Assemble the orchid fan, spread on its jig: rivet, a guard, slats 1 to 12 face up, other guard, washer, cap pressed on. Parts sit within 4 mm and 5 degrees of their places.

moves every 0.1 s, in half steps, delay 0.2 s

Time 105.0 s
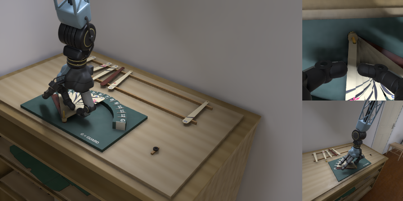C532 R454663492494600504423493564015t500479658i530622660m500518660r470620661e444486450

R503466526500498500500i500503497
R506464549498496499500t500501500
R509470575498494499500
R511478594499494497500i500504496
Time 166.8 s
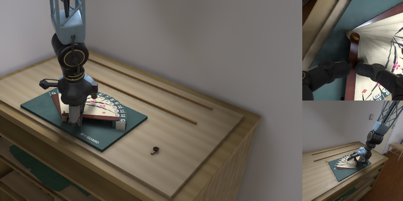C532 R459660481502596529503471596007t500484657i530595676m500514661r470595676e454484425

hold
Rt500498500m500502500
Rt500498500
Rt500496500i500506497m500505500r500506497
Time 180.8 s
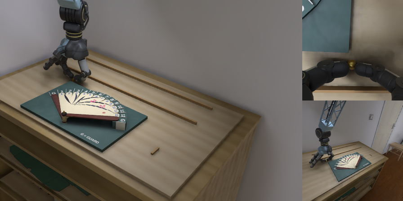C532 R439668558495600503417495556008t500482658i530624657m500513660r470625657e431508485

R500490500t500504498i500492506m500494497r500492506
R500480500t500505498i500492506m500493497r500492506
R500466500i500492505m500492496r500493505
R500456496i500492505r500492505
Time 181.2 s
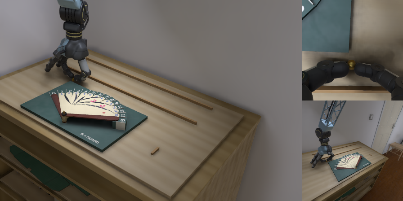C532 R439668558495600503417495556007t500482658i530616664m500513660r470618663e431508485

R501448483t500505497i500492505r500493504
R503446466i500492505r500494504
R506450441i500492504r500494503
R508460418498500499500
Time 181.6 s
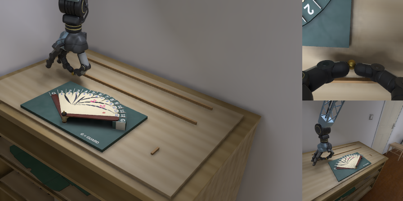C532 R439659556496600503417495556007t500482658i530606671m500513660r470606671e430502481

R509474400i500495502
R508486393i500496502r500496502
R508494393r500495502
R509498392
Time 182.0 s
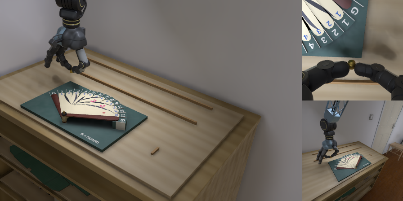C532 R441651541496600503417495556007t500482658i530597675m500513660r470600674e430490471

R509500392
R509500392
R511498392498500499500
R511498392
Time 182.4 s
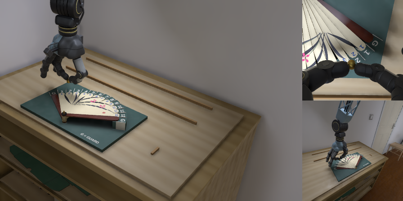C532 R442651520496600503417495556007t500482658i530594676m500513660r470595676e431483460

R508500393
R507502397
R508506409
R506510426
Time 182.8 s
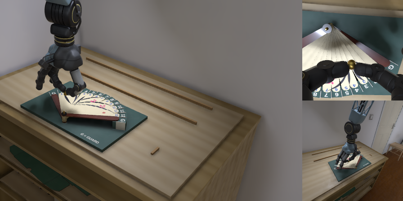C532 R444651498497600503417496556007t500482658i530594676m500513660r470595676e432477450

R505512452
R503510475498500499500
hold
hold
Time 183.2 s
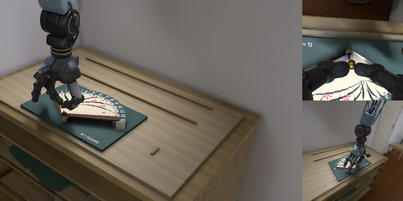C532 R446652483497600503417496556007t500482658i530594676m500513660r470595676e435475444

R500500500
hold
hold
R499502502496500500500
R501506503493500501500
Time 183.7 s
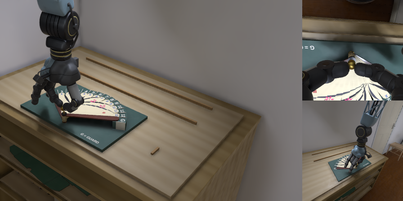C532 R446653481497600502417497556007t500482658i530594676m500513660r470595676e434475444

R502508505
R502508505
R503508504
R503508504
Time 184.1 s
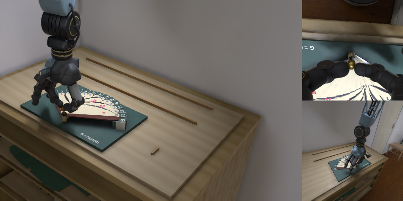C532 R446654482497600499417498556007t500482658i530594676m500513660r470595676e435477446

R502508501
R498506499
hold
hold
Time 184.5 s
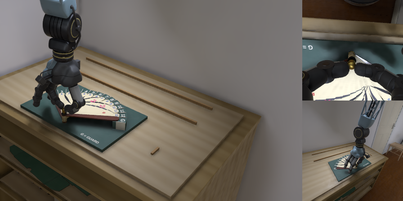C532 R447656483497600499417498556007t500482658i530594676m500513660r470595676e435478448

hold
hold
hold
hold
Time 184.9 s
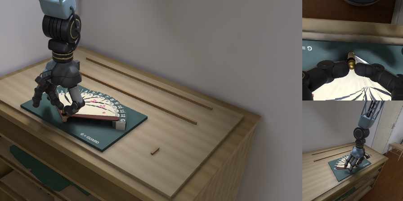C532 R446656482497600499417498556007t500482658i530594676m500513660r470595676e435478448

hold
hold
hold
hold
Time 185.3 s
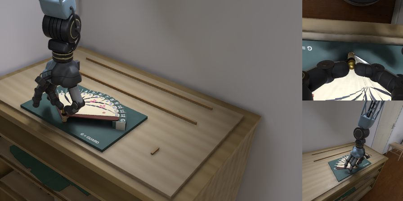C532 R446656482497600499417498556007t500482658i530594676m500513660r470595676e435478448

hold
hold
Rt500505498r500499500
Rt500502499m500496498
Rt500499500m500500501r500501500
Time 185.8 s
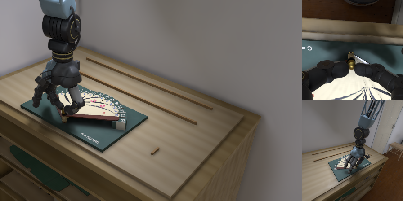C532 R446656482497600499417498556007t500482658i530594676m500513660r470595676e435478448

Rm500501500r500501500
hold
Rt500498500m500502500
Rt500497500i500514493m500505500r500513493
